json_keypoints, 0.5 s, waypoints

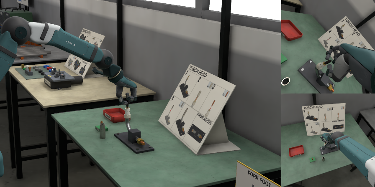R 688 -55 144, 0 0 -100, 99 -11 0, 0, tips 8 38 104, 27 61 107, 7 45 69. Camera -448 -1491 693, 62 74 -26, 77 -64 1
{"arm": {"points": [688.0, -54.7, 264.3, 678.4, -53.5, 144.3, 698.3, -55.8, 144.4], "thumb": [8.4, 37.7, 104.4], "index": [27.1, 60.5, 107.3], "middle": [6.6, 44.8, 69.2]}}

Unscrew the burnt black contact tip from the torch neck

{"arm": {"points": [688.2, -54.8, 264.5, 678.6, -53.6, 144.4, 698.5, -55.8, 144.5], "thumb": [19.2, 44.2, 101.4], "index": [19.8, 53.8, 104.3], "middle": [6.6, 44.8, 68.4]}}
